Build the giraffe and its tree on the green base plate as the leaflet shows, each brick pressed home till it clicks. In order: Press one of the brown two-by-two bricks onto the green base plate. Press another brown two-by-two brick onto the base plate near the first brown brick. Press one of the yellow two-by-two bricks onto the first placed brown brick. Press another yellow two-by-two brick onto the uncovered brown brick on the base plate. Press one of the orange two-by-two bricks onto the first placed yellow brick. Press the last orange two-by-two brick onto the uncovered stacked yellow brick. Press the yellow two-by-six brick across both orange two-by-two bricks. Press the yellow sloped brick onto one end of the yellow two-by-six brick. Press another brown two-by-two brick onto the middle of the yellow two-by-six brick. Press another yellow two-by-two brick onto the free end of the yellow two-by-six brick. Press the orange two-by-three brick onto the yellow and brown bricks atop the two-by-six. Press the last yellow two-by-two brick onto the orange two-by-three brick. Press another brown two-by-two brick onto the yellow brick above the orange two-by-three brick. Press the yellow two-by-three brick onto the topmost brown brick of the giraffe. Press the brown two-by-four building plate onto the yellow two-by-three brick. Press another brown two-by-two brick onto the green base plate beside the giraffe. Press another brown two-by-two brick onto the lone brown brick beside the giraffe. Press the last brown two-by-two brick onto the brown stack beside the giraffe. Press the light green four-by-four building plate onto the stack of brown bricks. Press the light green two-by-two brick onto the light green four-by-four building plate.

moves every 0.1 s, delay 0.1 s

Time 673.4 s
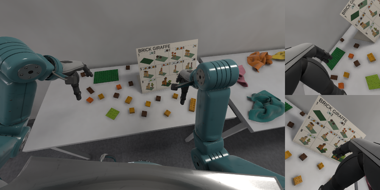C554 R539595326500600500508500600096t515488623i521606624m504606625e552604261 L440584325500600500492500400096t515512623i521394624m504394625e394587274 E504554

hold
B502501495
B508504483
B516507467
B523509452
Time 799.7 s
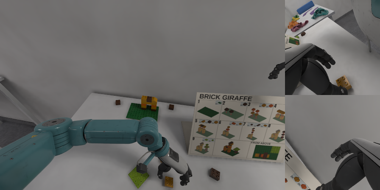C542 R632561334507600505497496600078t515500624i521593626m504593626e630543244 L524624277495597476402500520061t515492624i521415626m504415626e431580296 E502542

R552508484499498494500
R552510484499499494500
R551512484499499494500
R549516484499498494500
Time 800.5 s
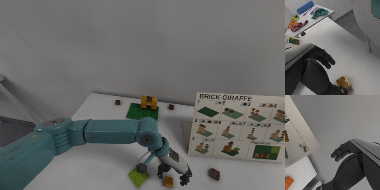C542 R672572321523597503491499600078t515500624i521593626m504593626e631542237 L524624277495597476402500520061t515492624i521415626m504415626e431580296 E502542

R505504499500500499500
hold
hold
hold
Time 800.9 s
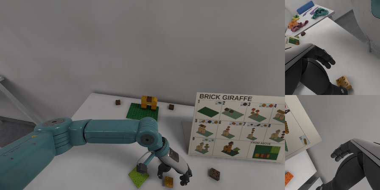C542 R675574320524597502491500600078t515500624i521593626m504593626e631542237 L524624277495597476402500520061t515492624i521415626m504415626e431580296 E502542

R500516500
R500533500
R500547500
R500552500
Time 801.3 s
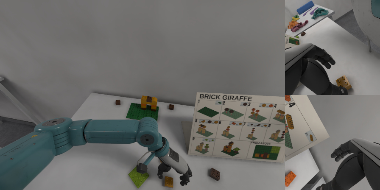C542 R675583320524597502491500600078t515500624i521593626m504593626e631543235 L524624277495597476402500520061t515492624i521415626m504415626e431580296 E502542

R500555500
R500556500e499510505
R500556500e497514507
R500553500
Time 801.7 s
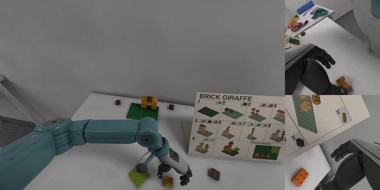C542 R675603320524597502491500600078t515500624i521593626m504593626e631546235 L524624277495597476402500520061t515492624i521415626m504415626e431580296 E502542

R499546499
R500534500
R500518500
hold
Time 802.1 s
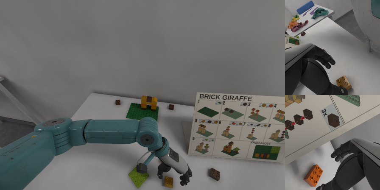C542 R675624320524597502491500600078t515500624i521593626m504593626e629554239 L524624277495597476402500520061t515492624i521415626m504415626e431580296 E502542

hold
hold
hold
R503517500t500506500i501497500m500495500
R506533499t500512500i501491500m500489500
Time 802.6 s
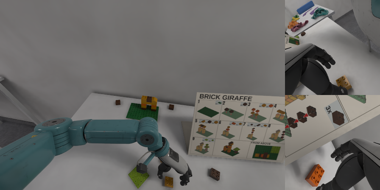C542 R675624320524597502491500600078t515500624i521593626m504593626e629555240 L524624277495597476402500520061t515492624i521415626m504415626e431580296 E502542

R504534499t500512500i500491500m500488500 L501500500
R501522500t500512500i500490500m500488500
R499510500t500511500i500490500m500488500
R500503500t500510500i500489500m500488500
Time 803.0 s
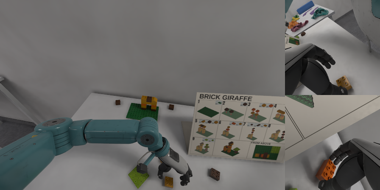C542 R676636320524597502491500600051t515514624i521581626m504579626e626563245 L524624277495597476402500520061t515492624i521415626m504415626e431580296 E502542

Rt500501500m500499500
Rt500510498i500495498m500497498
Rt501524495i499488497m500493497
Rt503534490i499482495m500489496
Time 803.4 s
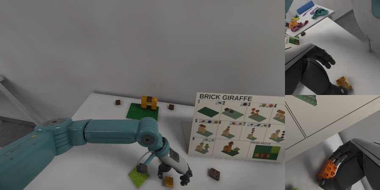C542 R676637320524597502491500600044t515517624i521575625m504575625e625564246 L524624277495597476402500520061t515492624i521415626m504415626e431580296 E502542

Rt503531491
Rt503533490i500478494m501485496
hold
hold
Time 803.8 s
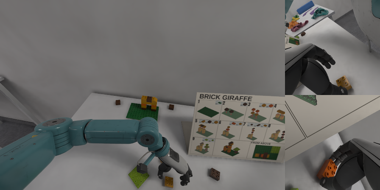C542 R676637320524597502491500600042t515519624i521575625m504575625e625564246 L524624277495597476402500520061t515492624i521415626m504415626e431580296 E502542

Ri499479495
hold
hold
R500495500
R500490500
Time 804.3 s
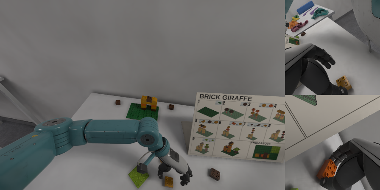C542 R676636320524597502491500600042t515518624i521575625m504575625e625564246 L524624277495597476402500520061t515492624i521415626m504415626e431580296 E502542

R500483500
R500478500
R500470500
R500463500
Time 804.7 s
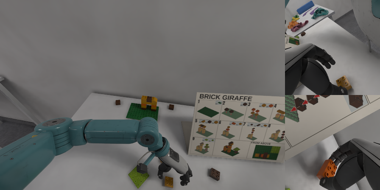C542 R676628320524597502491500600042t515518624i521575625m504575625e627560243 L524624277495597476402500520061t515492624i521415626m504415626e431580296 E502542

R500454500
R500448500
R500445500
R500444500
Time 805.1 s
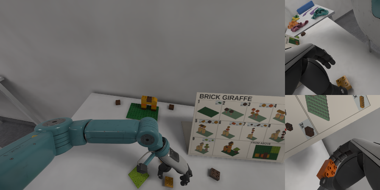C542 R676609320524597502491500600041t515518624i521575625m504575625e631550237 L524624277495597476402500520061t515492624i521415626m504415626e431580296 E502542

R500444500
R500446500
R500455500
R500467500
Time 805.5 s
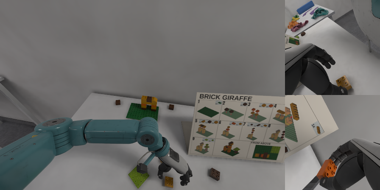C542 R676585320524597502491500600041t515518624i521575625m504575625e631543235 L524624277495597476402500520061t515492624i521415626m504415626e431580296 E502542

R500482500
hold
hold
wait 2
R492486503500497500500
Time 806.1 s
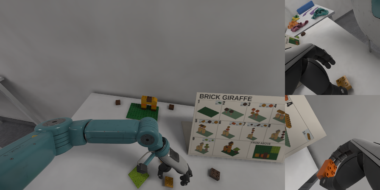C542 R676579320524597502491500600041t515518624i521575625m504575625e631543236 L524624277495597476402500520061t515492624i521415626m504415626e431580296 E502542

R482472505500494500500
R469466509500492500500
R459469512500490500500
R452474514500490500500e500497505
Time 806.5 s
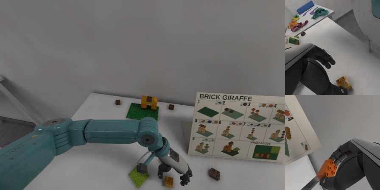C542 R671572321524597504486500599041t515518624i521575625m504575625e631542237 L524624277495597476402500520061t515492624i521415626m504415626e431580296 E502542

R450478515500490500500e499498507
R448483516500490500500e498500511
R447487516500489501500e497503515
R446489516500489501500e496504516
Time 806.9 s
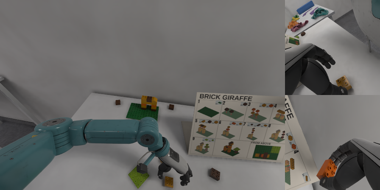C542 R651561328524597507471500596041t515518624i521575625m504575625e631541240 L524624276495597476402500520061t515492624i521415626m504415626e431579296 E502542

R446491516500490501500e495503520
R446493516500490500500
R446495516500490500500
R446497517500490500500
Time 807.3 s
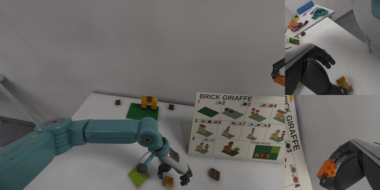C542 R625556336522597511456500590041t515518624i521575625m504575625e629543248 L524624277495597476402500520061t515492624i521415626m504415626e431580296 E502542

R445499517500490501500
R445500516500490501500
R446501516500490500500
R446502516500489500500
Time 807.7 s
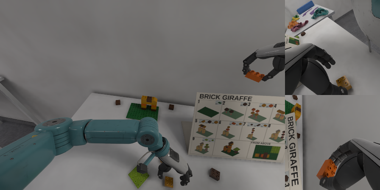C542 R602555343520597514443500582041t515518624i521575625m504575625e624545260 L524624277495597476402500520061t515492624i521415626m504415626e431580296 E502542

R446504517500489501500e481502529
R446506516500490501500
R446507516500490500500
R446508516500490500500
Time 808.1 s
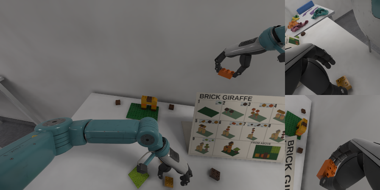C542 R579557350517597516431500573041t515518624i521575625m504575625e616546272 L524624276495597476402500520061t515492624i521415626m504415626e431580296 E502542

R446510516500490500500
R447512516501490500500
R448514516501490501500
R448516516500490501500
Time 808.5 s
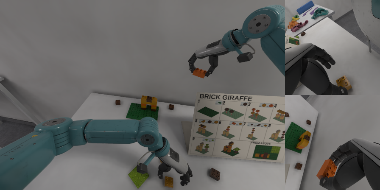C542 R557561358515597519421500562041t515518624i521575625m504575625e604548284 L524624276495597476402500520061t515492624i521415626m504415626e431580296 E502542

R448518516500490500500
R449520515501490500500
R451523514501490500500e467504515
R453527514500490500500
